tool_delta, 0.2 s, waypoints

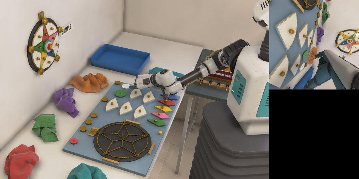R 86 1009 1564, -15 56 82, -96 12 -26, 72, tips 15 -12 123, 15 106 124, 6 44 75, -10 40 66, -21 39 60. Base. Camera 1938, 3 55 83, 100 -5 0

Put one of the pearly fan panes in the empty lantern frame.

R526476513528545553499t500500500i500500500m500500500r500499500l501500501 B500500500
